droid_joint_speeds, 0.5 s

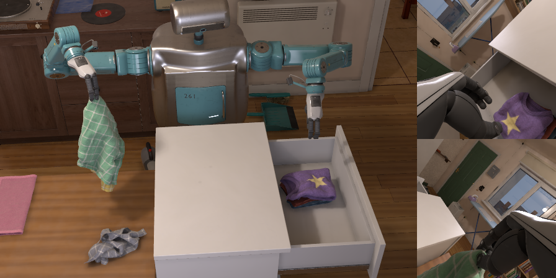R joints 120 81 -59 109 102 -78 10, 457 -351 503, 34 16 -93, 84 39 37, 0, tips 15 32 123, 21 45 124, 4 44 124. L joints 83 90 -50 128 80 -78 39, 439 379 304, 0 0 -100, -100 0 0, 37, tips 15 -21 124, 21 -73 125, 4 -73 125. Torso joints 241. Base. Camera 1986 -29 1600, -76 2 -65, 5 100 -2

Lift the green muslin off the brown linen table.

[0.03, -0.04, 0.02, -0.02, -0.04, -0.03, 0.05, 1.00, 0.000, 0.000, 0.000, 0.000, 0.000, 0.000, 0.000, 0.000, 0.000, 0.01, 0.01, 0.02, -0.03, 0.10, 0.05, 0.01, 0.58, 0.000, 0.004, 0.000, 0.000, -0.004, 0.000, 0.000, -0.003, 0.000, 0.000, 0.000, 0.000, 0.000]
